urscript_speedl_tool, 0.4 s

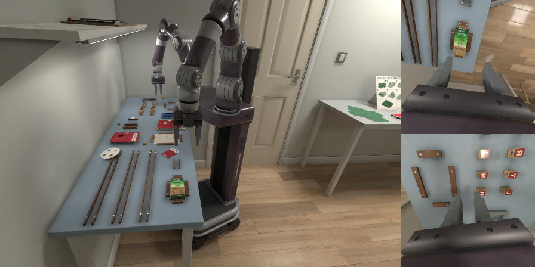R -293 479 1494, 0 100 -2, -96 0 -28, 26. L -28 366 611, -1 100 0, 99 1 12, 62. Base. Camera 586, 3 48 88, 100 -6 0

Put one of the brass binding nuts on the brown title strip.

speedl(in_tool([-0.236, -0.087, 0.075, -0.01, 0.00, 0.26]), a=5) # right
rq_move(184) # right
speedl(in_tool([0.000, 0.001, -0.002, 0.00, 0.00, 0.00]), a=5) # left
rq_move(85) # left
set_base([0.000, 0.000, 0.000])
